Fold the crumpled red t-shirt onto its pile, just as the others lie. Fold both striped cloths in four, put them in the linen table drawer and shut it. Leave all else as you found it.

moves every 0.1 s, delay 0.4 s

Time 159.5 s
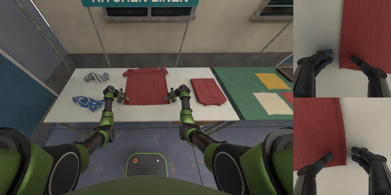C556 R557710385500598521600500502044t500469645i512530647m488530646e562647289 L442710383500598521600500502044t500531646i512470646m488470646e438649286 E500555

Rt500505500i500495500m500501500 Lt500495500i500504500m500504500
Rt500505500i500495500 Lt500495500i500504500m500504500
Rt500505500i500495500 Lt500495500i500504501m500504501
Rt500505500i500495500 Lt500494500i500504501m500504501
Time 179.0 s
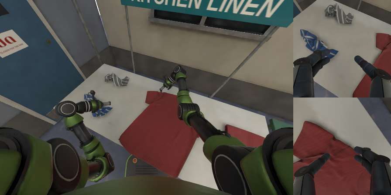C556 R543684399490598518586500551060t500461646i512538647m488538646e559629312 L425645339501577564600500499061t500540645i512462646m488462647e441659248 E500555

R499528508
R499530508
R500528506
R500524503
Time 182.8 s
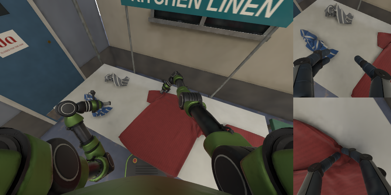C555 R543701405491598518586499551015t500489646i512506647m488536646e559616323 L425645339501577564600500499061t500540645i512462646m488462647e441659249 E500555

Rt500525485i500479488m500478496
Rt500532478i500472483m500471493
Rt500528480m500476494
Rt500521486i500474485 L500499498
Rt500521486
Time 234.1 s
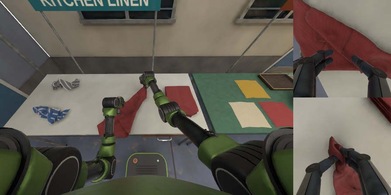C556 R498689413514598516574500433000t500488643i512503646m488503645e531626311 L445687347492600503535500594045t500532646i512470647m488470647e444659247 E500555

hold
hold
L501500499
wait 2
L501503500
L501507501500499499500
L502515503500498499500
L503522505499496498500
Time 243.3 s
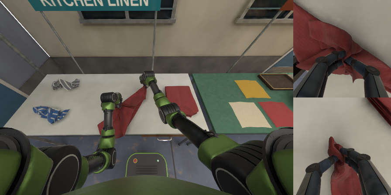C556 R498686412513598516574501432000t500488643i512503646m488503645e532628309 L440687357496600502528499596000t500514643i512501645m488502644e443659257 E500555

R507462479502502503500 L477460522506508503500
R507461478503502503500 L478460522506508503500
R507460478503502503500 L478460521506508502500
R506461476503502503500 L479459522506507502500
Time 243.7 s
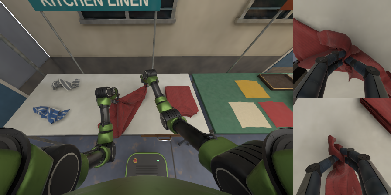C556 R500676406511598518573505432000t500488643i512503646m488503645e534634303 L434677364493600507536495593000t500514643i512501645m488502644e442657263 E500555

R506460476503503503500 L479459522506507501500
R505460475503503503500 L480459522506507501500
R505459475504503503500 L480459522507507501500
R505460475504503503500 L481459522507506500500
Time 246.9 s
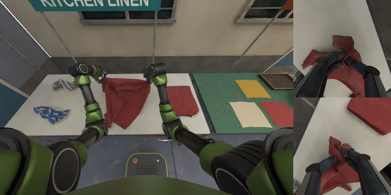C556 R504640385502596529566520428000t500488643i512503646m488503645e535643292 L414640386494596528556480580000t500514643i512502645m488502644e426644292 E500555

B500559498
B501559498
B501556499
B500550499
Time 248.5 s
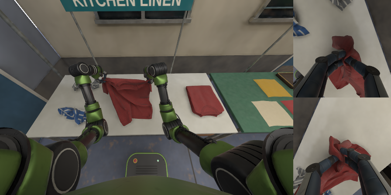C556 R505640385502596529566520428000t500488643i512503646m488503645e536643292 L414640386494596528556480580000t500514643i512502645m488502644e428644292 E500555

hold
hold
hold
hold
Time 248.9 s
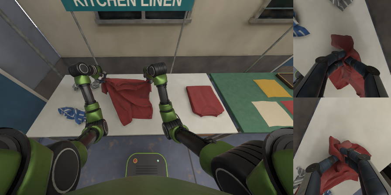C556 R505640385502596529566520428000t500488643i512503646m488503645e538643292 L415640386494596528556480580000t500514643i512502645m488502644e429644292 E500555

hold
hold
R502502500 L502502500
R502505501 L503506502
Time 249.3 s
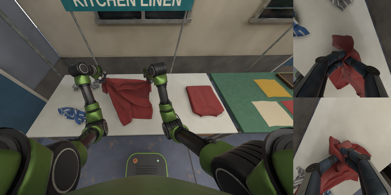C556 R505640385502596529566520428000t500488643i512503646m488503645e537643292 L414640386494596528556480580000t500514643i512502645m488502644e428644292 E500555

R504510503500501500500 L505514506499499500500
R505515506499501500500 L506521509
R507520508499502500500 L509528512498498500500
R508525510499502501500 L510533514498498501500
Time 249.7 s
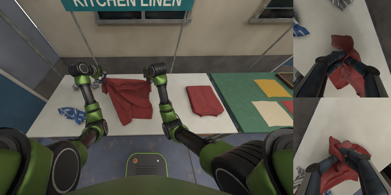C556 R505640385502596529566520428000t500488643i512503646m488503645e537643292 L414640386494596528556480580000t500514643i512502645m488502644e428644292 E500555

R509527511499502501500 L511536516498498501500
R509528512499502501500 L511538517498498501500
R509528512499502500500 L511538517499497500500
R508529511499502500500 L512538517499497500500
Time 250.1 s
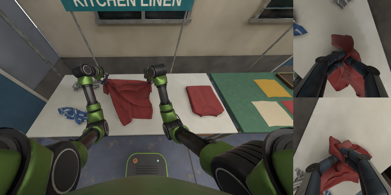C556 R506644387503596528565519427000t500488643i512503646m488503645e538644292 L416646389494596527555481581000t500514643i512502645m488502644e430645291 E500555

R509529511499502500500 L512538516499497500500
R509529511499502500500 L511538516498498501500
R510528510499502500500 L511539516498498501500
R510527509499502500500 L511539515498498501500
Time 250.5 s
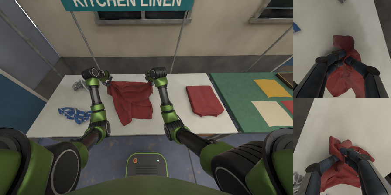C556 R508653391503596526564519425000t500488643i512503646m488503645e540645291 L419658394493597524553483583000t500514643i512502645m488502644e432645291 E500555

R512526507499502500500 L511539513498498501500
R513525505498501499500 L511539511497499502500
R516523501498501499500 L512538506496499502500
R517520499498501499500 L515537501496499501500
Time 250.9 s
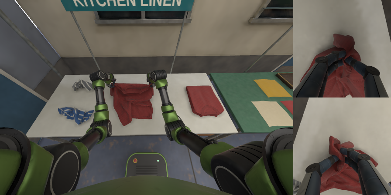C556 R511662395503597525562517423000t500488643i512503646m488503645e541645291 L422671400492597521551486585000t500514643i512502645m488502644e434645292 E500555

R518517496498502499500 L519533494496499501500
R519513495498502498500 L523530489496498500500
R519511493498502498500 L527527483496498499500
R520508492499502498500 L529525480495498499500
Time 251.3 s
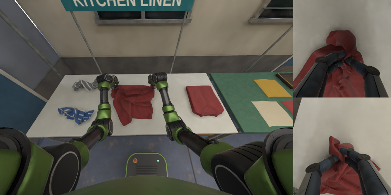C556 R514671397505597523561515422000t500488643i512503646m488503645e543646290 L426683404490598518549489586000t500514643i512502645m488502644e436644294 E500555

R519507492499503499500 L530524478495498498500
R519506492499503499500 L530523478495498499500
R518506493498503499500 L528521480496498499500
R516505494 L525518482496499499500
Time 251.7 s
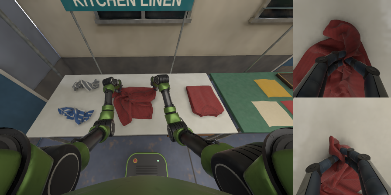C556 R520676396507598520559512421000t500488643i512503646m488503645e545647289 L432694401490599513548494588000t500514643i512502645m488502644e439645292 E500555

R512504495499502499500 L520514486497499499500
R508502496499501499500 L514510489498499499500
R505501497 L508506493
hold
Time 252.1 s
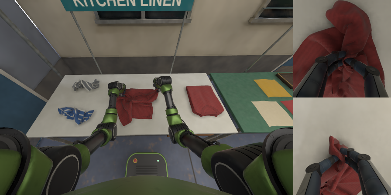C556 R526678394508598519557511419000t500488643i512503646m488503645e546648287 L441701395491599507546498589000t500514643i512502645m488502644e442648288 E500555

hold
hold
hold
hold
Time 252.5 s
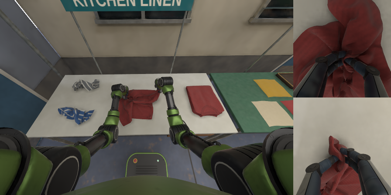C556 R529680393509598517556509418000t500488643i512503646m488503645e547649286 L446706391492600505545500589000t500514643i512502645m488502644e444649286 E500555

hold
R499499499
hold
L500499499
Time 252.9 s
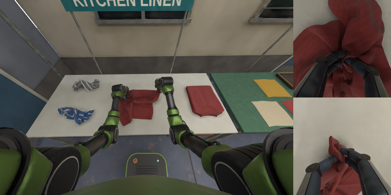C556 R529680393510598517556509418000t500488643i512503646m488503645e547649286 L447706391492600504545500589000t500514643i512502645m488502644e444649286 E500555

hold
hold
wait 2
Lt500478488i500516489m500515490
Lt500495497i500495498m500494499
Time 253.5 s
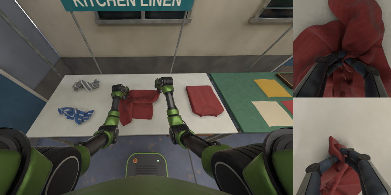C556 R529680393510598517556509418000t500488643i512503646m488503645e547649286 L447706391492600504545500589000t500514643i512502645m488502644e444649286 E500555

Lt500517502i500476502m500476502
Lt500526503i500464502m500464502
Lt500527503i500466502m500466502
Lt500514501i500479500m500480500
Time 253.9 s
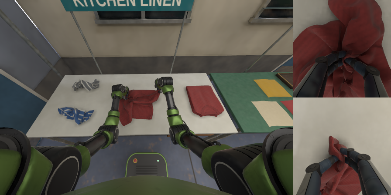C556 R529680393510598517556509418000t500488643i512503646m488503645e547649286 L447706391492600504545500589000t500514643i512501645m488502644e444649286 E500555

Lt500504500i500492500m500492500
hold
hold
hold
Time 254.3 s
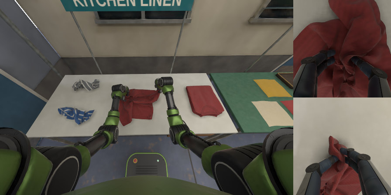C556 R529680393510598517556509418000t500488643i512503646m488503645e547649286 L447706391492600504545500589048t500535645i512470647m488470647e444649286 E500555

hold
hold
L500498499
hold
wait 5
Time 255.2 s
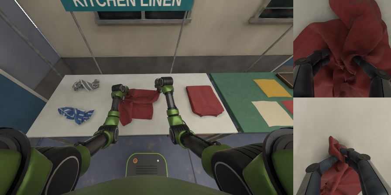C556 R529680393510598517556509418000t500488643i512503646m488503645e547649286 L447706391492600504545500589060t500540645i512462647m488462647e444649286 E500555

L500498499
L500497499
L500496498500501500500
L499493497500502501500
L497488496501503502500
L495481495502504503500
L493475494503506504500
L492470493503507505500
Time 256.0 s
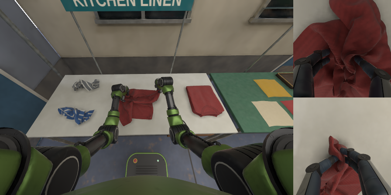C556 R529680393510598517556509418000t500488643i512503646m488503645e547649286 L447705391492600504545500589060t500540645i512462647m488462647e444649286 E500555

L491468492503507505500
L491467492503508506500
L491467492503508506500
L491468492503508506500
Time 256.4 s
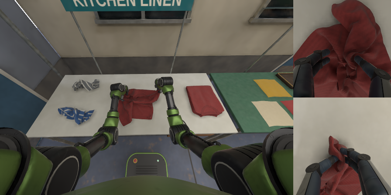C556 R529680393510598517556509418000t500488643i512503646m488503645e547649286 L445699389489599507550499587060t500540645i512462647m488462647e444650284 E500555

L492471492503507505500
L493476493503506504500
L495482495502504503500
L497488496
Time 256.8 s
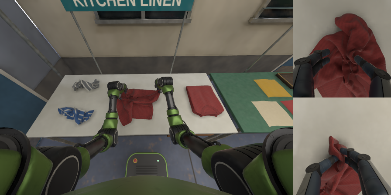C556 R529680393510598517556509418000t500488643i512503646m488503645e547649286 L442689387483598512557500582060t500540645i512462647m488462647e443651281 E500555

hold
hold
L500498499
hold
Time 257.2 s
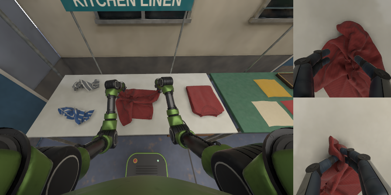C556 R529680393510598517556509418000t500488643i512503646m488503645e547649286 L440682386480597516562500579060t500540645i512462647m488462647e443652280 E500555

hold
L496499501
L491500503500499500500
L482501507500497500500
L473502511500496500500
L463504514500494500500
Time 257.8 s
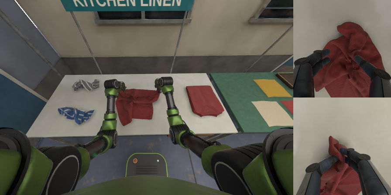C556 R529680393510598517556509418000t500488643i512503646m488503645e547649286 L439681385480597516562500578060t500540645i512462647m488462647e443652280 E500555

L457504517500493500500
L452505518500492500500
L452505519501492500500
L455504518501493501500
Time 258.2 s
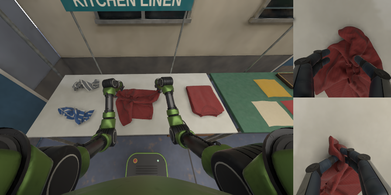C556 R529680393510598517556509418000t500488643i512503646m488503645e547649286 L433682388479597515560500580060t500540645i512462647m488462647e441651282 E500555

L460503515501494501500
L469502511500495501500
L478501508
L487500504500498500500
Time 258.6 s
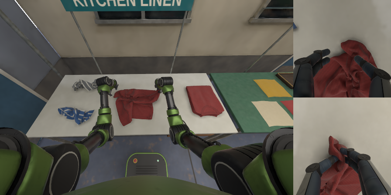C556 R529680393510598517556509418000t500488643i512503646m488503645e547649286 L419683394478597513553500585060t500540645i512462647m488462647e437648287 E500555

hold
hold
L500499499
hold
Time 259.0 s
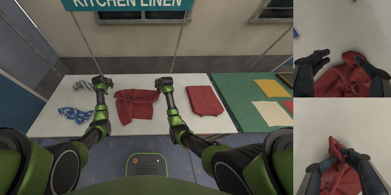C556 R529680393510598517556509418000t500488643i512503646m488503645e547649286 L409684398477597512549501587060t500540645i512462647m488462647e433645292 E500555

hold
L502502500500499499500
L503506500500498498500
L506514501499497497500
L508520501498496495500
L510527502497495493500
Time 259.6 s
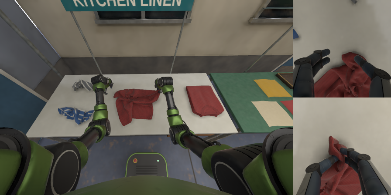C556 R529680393510598517556509418000t500488643i512503646m488503645e547649286 L408685398477597512548500588060t500540645i512462647m488462647e432644293 E500555

L512532502496494491500
L513534503496493491500
L513535502496493491500
L511532502497494492500
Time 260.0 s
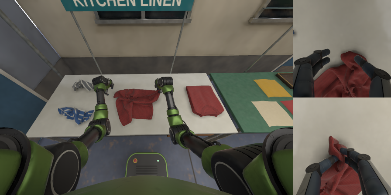C556 R529680393510598517556509418000t500488643i512503646m488503645e547649286 L410689399481598510545500589060t500540645i512462647m488462647e432644293 E500555

L509528501498496494500
L506523500499497496500
L504519499
L502514499500499499500
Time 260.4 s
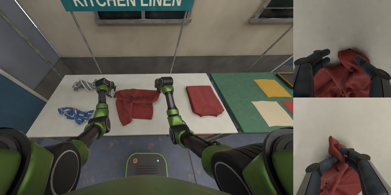C556 R529680393510598517556509418000t500488643i512503646m488503645e547649286 L414701400490599504538500592060t500540645i512462647m488462647e432642296 E500555

L501511499
L501507500
L501505499
hold
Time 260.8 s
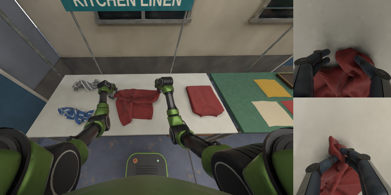C556 R529680393510598517556509418000t500488643i512503646m488503645e547649286 L415708400494600502535500594060t500540645i512462647m488462647e431640299 E500555

hold
hold
L500501499t500496500i500504500m500504500
Lt500495500i500505500m500505500
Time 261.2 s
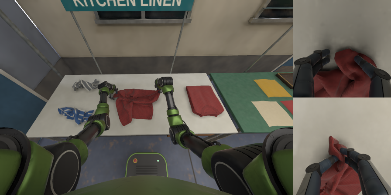C556 R529680393510598517556509418000t500488643i512503646m488503645e547649286 L416711401495600502535500594060t500539645i512462647m488462647e431639299 E500555

Li500505500
Lt500495500i500505500m500505500
Lt500495500i500506500m500505500
Lt500495500i500506500m500505500
Lt500495500i500506499m500505500
